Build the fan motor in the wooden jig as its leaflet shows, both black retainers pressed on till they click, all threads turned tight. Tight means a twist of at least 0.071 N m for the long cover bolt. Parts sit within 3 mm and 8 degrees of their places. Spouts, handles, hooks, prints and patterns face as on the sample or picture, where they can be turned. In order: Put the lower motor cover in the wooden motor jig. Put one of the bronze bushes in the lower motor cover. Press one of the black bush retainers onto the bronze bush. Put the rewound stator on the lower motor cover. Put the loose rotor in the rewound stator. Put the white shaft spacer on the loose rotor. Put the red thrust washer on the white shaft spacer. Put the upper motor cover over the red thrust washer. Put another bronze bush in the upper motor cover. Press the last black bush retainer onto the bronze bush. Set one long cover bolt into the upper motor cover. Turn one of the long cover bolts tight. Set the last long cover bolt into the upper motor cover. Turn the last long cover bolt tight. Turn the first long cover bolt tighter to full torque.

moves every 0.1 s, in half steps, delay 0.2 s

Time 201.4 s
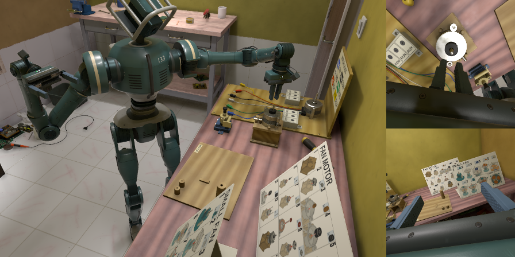C535 R393606459584507446446502416110e344677498 L592649525499600501407499463017e572625590

L510502475500402500500
L511506476500402500500
L511510476500402500500e503490486
L509512477500404500500
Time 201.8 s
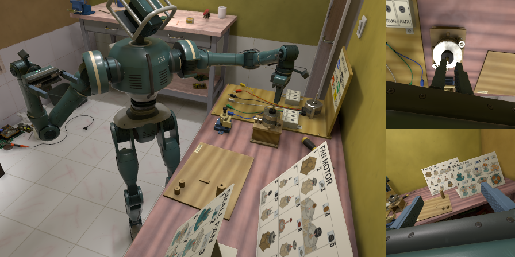C535 R393606459584507446446501416110e344677498 L594650519499600500457500410017e573626584

L509514480500402500500
L508520483500402500500
L508522486500402500500
L506524487500402500500
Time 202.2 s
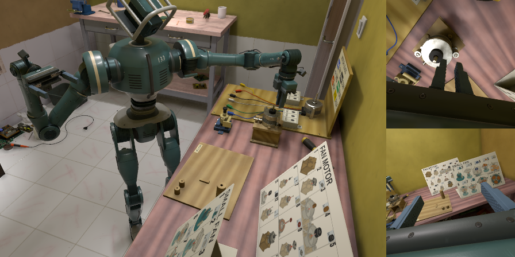C535 R393606459584507446446501416110e344677498 L597653515499600500530500404017e573626580

L504526491500404500500
L503526493500406500500
L502524496501410502500
L502520499501426502500
